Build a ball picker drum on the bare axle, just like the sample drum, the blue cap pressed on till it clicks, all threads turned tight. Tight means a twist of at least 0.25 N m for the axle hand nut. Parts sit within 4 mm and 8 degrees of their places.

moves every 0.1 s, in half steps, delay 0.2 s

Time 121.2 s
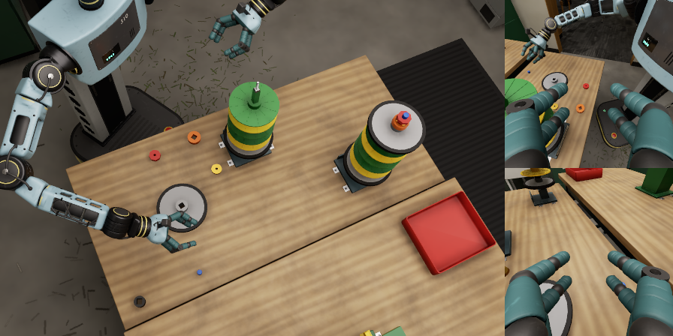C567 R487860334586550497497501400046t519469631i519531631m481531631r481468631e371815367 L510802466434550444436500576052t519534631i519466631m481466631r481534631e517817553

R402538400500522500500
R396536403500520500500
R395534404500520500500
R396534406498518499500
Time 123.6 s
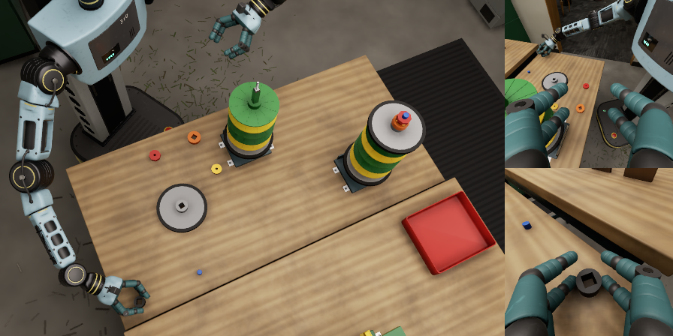C567 R454889292582550473468500405024t519480631i519521631m481523632r481476632e380832372 L510802466434550444436500576052t519534631i519466631m481466631r481534631e517817553

R502458507500498500500r500510497
R510430522500492500500
R520412544498484499500
R535406570500476500500r500509497
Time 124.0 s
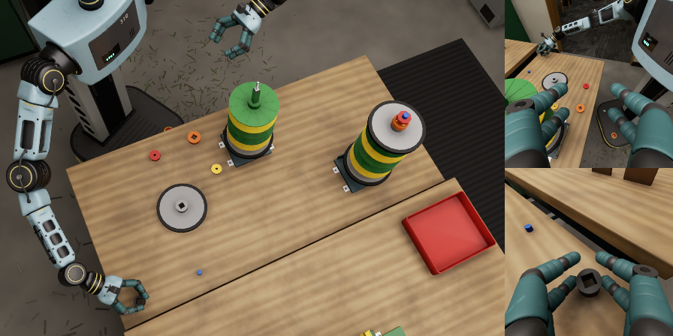C567 R455884293582550473469500405015t519483629i519515629m481523631r481477631e376829371 L510802466434550444436500576052t519534631i519466631m481466631r481534631e517817553

R546408587500468500500
R553414598500462500500
R556416604500460500500
R557416605500460497500
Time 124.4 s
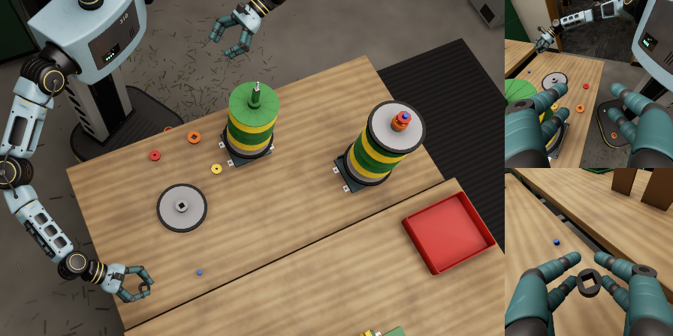C567 R462870305585551486483500401015t519483629i519514628m481523631r481477631e368821370 L510802466434550444436500576052t519534631i519466631m481466631r481534631e517817553

R557416605501458498500
R557416605501458498500
R557416605500460500500
R557416605500462500500
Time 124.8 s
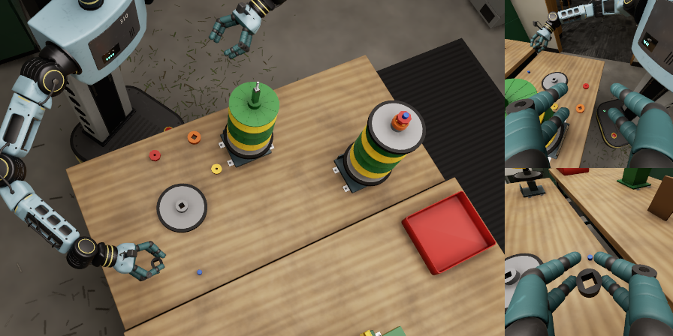C567 R471857321586550504505500400015t519483629i519514628m481523631r481477631e367817369 L510802466434550444436500576052t519534631i519466631m481466631r481534631e517817553

R556416606501464498500
R555416605501468498500e528492489
R555418605501474498500
R553418607498478499500
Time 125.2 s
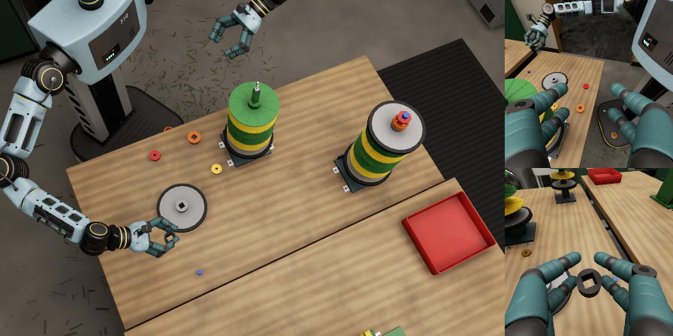C567 R480844338584551521524500403015t519483629i519514628m481523631r481477631e370815368 L510802466434550444436500576052t519534631i519466631m481466631r481534631e517817553

R553416607498484499500
R552416608501488498500
R552416608501492498500
R552416608501498498500
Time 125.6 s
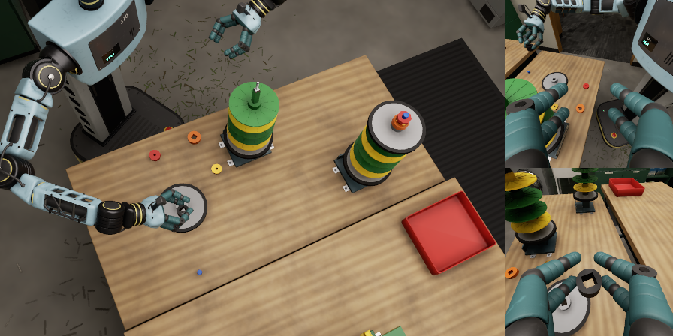C567 R489831355581551529534500406015t519483629i519514628m481523631r481477631e374814366 L510802466434550444436500576052t519534631i519466631m481466631r481534631e517817553

R552416608
R549416608500506500500
R548416610501510498500
R548416610501516498500e565476492
